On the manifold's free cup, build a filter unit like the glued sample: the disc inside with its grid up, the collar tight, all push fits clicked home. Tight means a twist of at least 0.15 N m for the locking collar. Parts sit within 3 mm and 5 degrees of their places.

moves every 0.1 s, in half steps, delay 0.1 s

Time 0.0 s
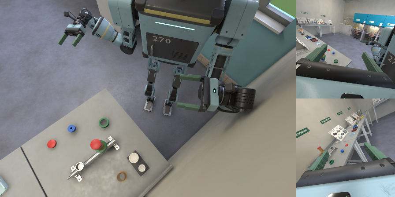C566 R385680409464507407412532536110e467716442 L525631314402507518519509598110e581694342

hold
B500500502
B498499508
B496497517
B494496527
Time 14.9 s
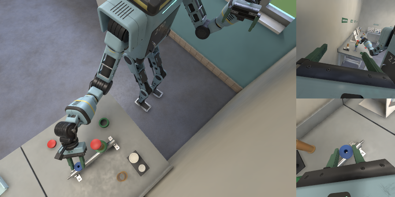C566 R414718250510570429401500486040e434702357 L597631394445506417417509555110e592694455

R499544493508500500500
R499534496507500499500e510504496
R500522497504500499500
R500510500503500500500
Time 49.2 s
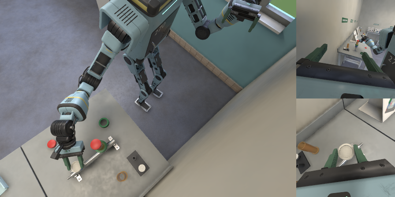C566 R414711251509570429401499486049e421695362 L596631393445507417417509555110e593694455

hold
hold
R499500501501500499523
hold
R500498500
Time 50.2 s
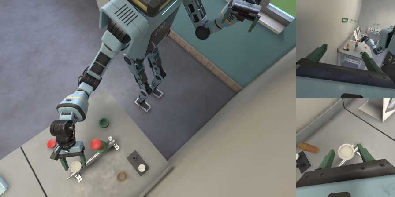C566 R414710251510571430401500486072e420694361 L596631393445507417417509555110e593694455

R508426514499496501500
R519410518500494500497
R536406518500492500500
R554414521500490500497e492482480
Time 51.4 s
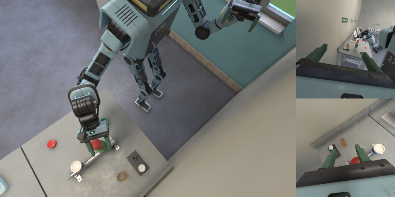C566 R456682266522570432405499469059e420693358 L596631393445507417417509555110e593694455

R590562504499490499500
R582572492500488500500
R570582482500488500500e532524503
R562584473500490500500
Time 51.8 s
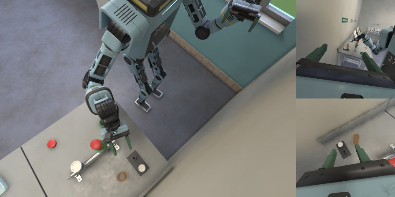C566 R475696266527570434408499462059e426698359 L596631393445507417417509555110e593694455

R552586465500490500500
R543582461500490500500
R530568464500492500500
R520550471499494499500
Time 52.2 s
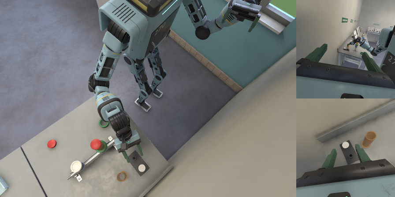C566 R486714259531570436411499455059e432700357 L596631393445507417417509555110e593694455

R511530482499496499500
R505518490500498500500
hold
hold
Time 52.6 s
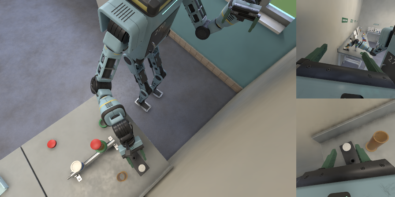C566 R488720256533570437412499453059e433701356 L596631393445507417417509555110e593694455

R499500499
hold
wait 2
R505512493
R508526485
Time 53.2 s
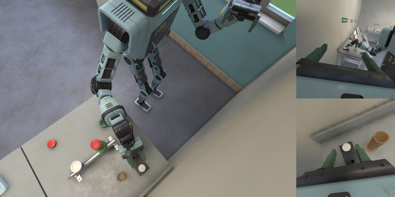C566 R488720255533570436412499453059e434701355 L596631393445507417417509555110e593694455

R512538478501498499500
R514540477
R511536479
R509528483
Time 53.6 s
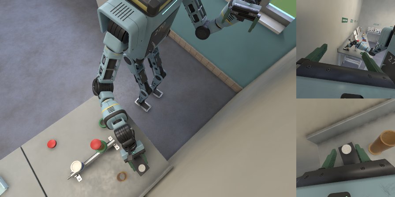C566 R490728251534570437412500452059e437701353 L596631393445507417417509555110e593694455

R506520489
R506514492
hold
R500502497
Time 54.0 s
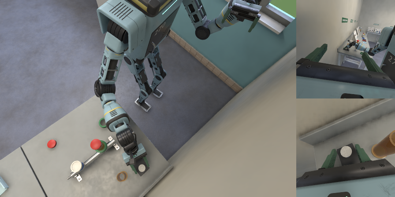C566 R492732248534570437412500452059e439701352 L596631393445507417417509555110e593694455

hold
R500500500
hold
hold
R500500500500500500474
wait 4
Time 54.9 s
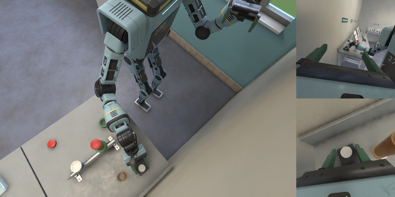C566 R492732248534570437412500452059e439701352 L596631393445507417417509555110e593694455

hold
hold
hold
hold
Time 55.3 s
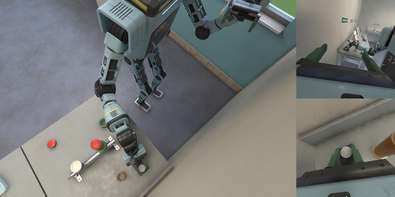C566 R492732248534570437412500452036e439701351 L596631393445507417417509555110e593694455

hold
R500480500
R499456501500502500500
R493430501500506500500
R483418502500510500500e495490488
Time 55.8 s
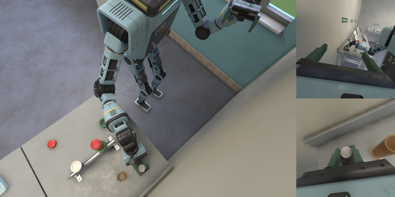C566 R491724248533570436411500454036e438700350 L596631393445507417417509555110e593694455

R470404503500512500500e491486487
R460400504500512500500
R449402506500512500500
R439408507500512500500
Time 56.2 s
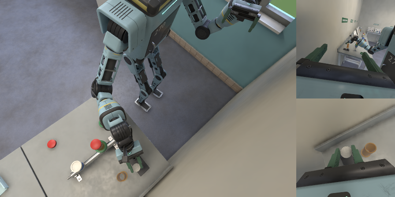C566 R483703249527570433408500462036e434696347 L596631393445507417417509555110e592694455

R430416507500510500500
R420424508500510500500
R410436509500510500500
R403450510500510500500
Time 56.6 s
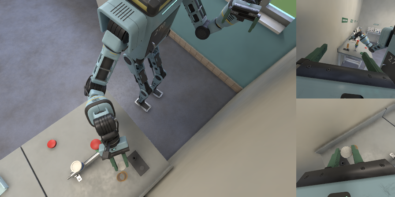C566 R466686251522569431405500469036e427691347 L596631393445506417417509556110e592694455

R398468513500510500500e478496517
R393484514500510500500e481502523
R390504517501510501500e480508535
R392522518501508501500
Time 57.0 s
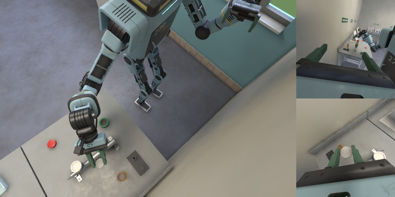C566 R443683254517570430403500476036e422691352 L596631393445507417417509555110e593694455

R397536521500510500500
R403550524500510500500
R413556526500510500500
R423560525500508500500
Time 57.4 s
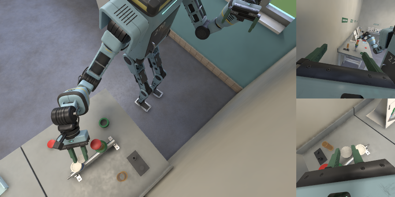C566 R424691258513570430402500482036e420694360 L596631393445507417417509555110e592694455

R441552522500506500500
R460538515500506500500
R477524510
R488512505
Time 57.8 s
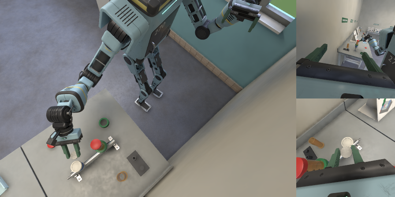C566 R412701263510570429401501486036e420697369 L596631393445507417417509555110e592694455

R497506503
R499502501
hold
hold
hold
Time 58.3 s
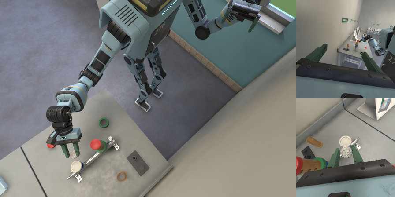C566 R412702263510570429401501487036e420697370 L596631393445507417417509555110e592694455

R504500480
R506500462e507494466
R508502449499500501500
R508508449
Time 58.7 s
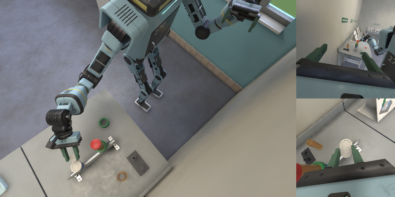C566 R413702257510570429401500486036e421696364 L596631393445507417417509555110e592694455

R504514461
R504518475
R502518490
R501516499
